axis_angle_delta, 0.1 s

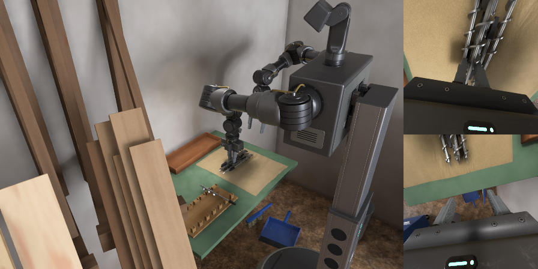R 460 -213 111, 1 20 -98, 100 -8 0, 70. L 468 7 30, 0 0 -100, -100 8 0, 17. Base. Camera -264 1115 963, 55 -66 -51, -78 -62 -5

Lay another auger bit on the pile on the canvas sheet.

right position: 0.0 0.0 0.0
left position: 0.0 0.1 0.0; rotation: -0.75 0.09 0.66 0.3; gripper: 2.2
base: 0.0 0.0 0.0
